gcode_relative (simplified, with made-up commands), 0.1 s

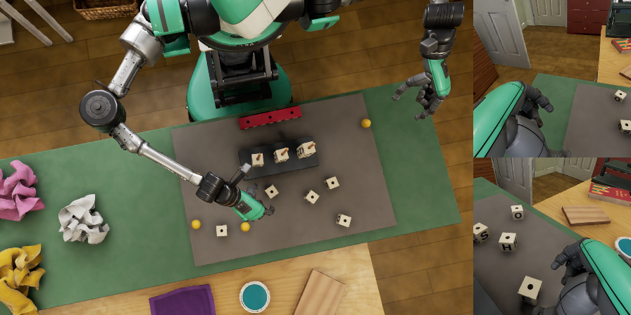R 602 -32 869, -20 46 -87, 91 40 0, 39, tips 15 10 125, 15 83 125, 6 44 74, -10 40 66, -21 39 60. L 444 362 1048, 30 -42 -86, -82 -58 0, 39, tips 15 -10 124, 15 -83 126, 6 -44 74, -10 -41 66, -21 -40 59. Base. Camera 602 -119 1865, -13 3 -99, 19 98 0

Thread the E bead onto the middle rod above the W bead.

T1 G91 G1 X-1.1 Y1.8 Z-2.2 A0.0 B-0.2 C0.3 S37.4
T1 M100 (thumb) 0.0 2.2 0.0
T1 M100 (index) 0.0 -1.8 0.1
T2 G91 G1 X0.0 Y0.0 Z0.0 A0.0 B0.0 C0.0 S39.2
